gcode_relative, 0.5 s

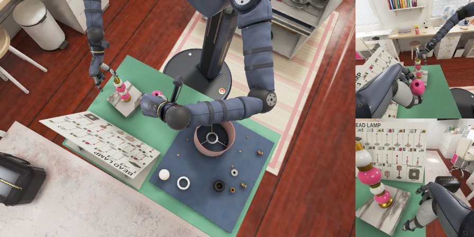R 571 -48 69, -13 56 -82, 97 23 0, 59, tips 15 -4 125, 15 97 125, 6 43 75, -10 41 66, -22 39 59. L 468 246 299, -38 -33 -86, -66 75 0, 25, tips 15 -19 124, 16 -73 125, 6 -45 62, -10 -42 56, -22 -42 51. Base. Camera 602 554 1081, -18 -24 -95, -80 60 0

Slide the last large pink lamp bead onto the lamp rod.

T1 G91 G1 X0.0 Y0.0 Z0.0 A0.0 B0.0 C0.0 S59.2
T2 G91 G1 X76.7 Y-100.2 Z39.5 A-0.2 B0.2 C5.5 S9.9
